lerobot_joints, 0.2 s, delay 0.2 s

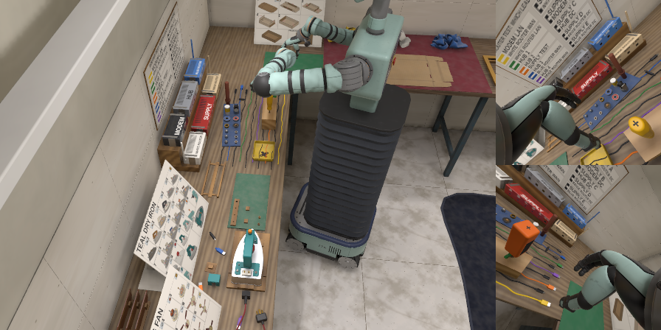R joints 14 39 -18 131 61 -114 76, 398 -231 268, 0 0 -100, 100 3 0, 50, tips 12 8 105, 20 70 105, 6 71 105. L joints 74 35 -84 112 81 -118 155, 430 64 259, 0 0 -100, -93 -37 0, 66, tips 13 0 105, 20 -78 105, 5 -78 105. Torso joints 400. Base. Camera -153 1546 1487, 28 -62 -74, -92 -39 -1
{"right_j1.pos": 14.3, "right_j2.pos": 39.1, "right_j3.pos": -18.1, "right_j4.pos": 131.0, "right_j5.pos": 61.0, "right_j6.pos": -113.7, "right_j7.pos": 76.2, "right_grip.pos": 62, "right_thumb_x.pos": 12.4, "right_thumb_y.pos": 7.8, "right_thumb_z.pos": 104.7, "right_index_x.pos": 20.4, "right_index_y.pos": 70.5, "right_index_z.pos": 105.5, "right_middle_x.pos": 5.8, "right_middle_y.pos": 70.6, "right_middle_z.pos": 105.2, "left_j1.pos": 73.7, "left_j2.pos": 35.3, "left_j3.pos": -83.6, "left_j4.pos": 112.0, "left_j5.pos": 81.0, "left_j6.pos": -118.0, "left_j7.pos": 155.5, "left_grip.pos": 82, "left_thumb_x.pos": 13.1, "left_thumb_y.pos": 0.0, "left_thumb_z.pos": 104.6, "left_index_x.pos": 19.7, "left_index_y.pos": -78.3, "left_index_z.pos": 104.9, "left_middle_x.pos": 5.4, "left_middle_y.pos": -78.3, "left_middle_z.pos": 104.9, "t1.pos": 399.9, "forward.pos": 0.0, "left.pos": 0.0, "turn_left.pos": 0.0}

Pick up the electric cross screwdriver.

{"right_j1.pos": 14.5, "right_j2.pos": 38.8, "right_j3.pos": -18.3, "right_j4.pos": 131.0, "right_j5.pos": 61.0, "right_j6.pos": -114.2, "right_j7.pos": 76.6, "right_grip.pos": 62, "right_thumb_x.pos": 12.5, "right_thumb_y.pos": 7.9, "right_thumb_z.pos": 104.7, "right_index_x.pos": 20.4, "right_index_y.pos": 70.3, "right_index_z.pos": 105.5, "right_middle_x.pos": 5.8, "right_middle_y.pos": 71.4, "right_middle_z.pos": 105.1, "left_j1.pos": 73.5, "left_j2.pos": 35.6, "left_j3.pos": -83.5, "left_j4.pos": 112.3, "left_j5.pos": 80.7, "left_j6.pos": -117.7, "left_j7.pos": 155.2, "left_grip.pos": 82, "left_thumb_x.pos": 13.1, "left_thumb_y.pos": 0.0, "left_thumb_z.pos": 104.7, "left_index_x.pos": 19.7, "left_index_y.pos": -78.4, "left_index_z.pos": 104.9, "left_middle_x.pos": 5.3, "left_middle_y.pos": -77.7, "left_middle_z.pos": 105.0, "t1.pos": 399.9, "forward.pos": 8.7, "left.pos": -78.0, "turn_left.pos": -1.9}
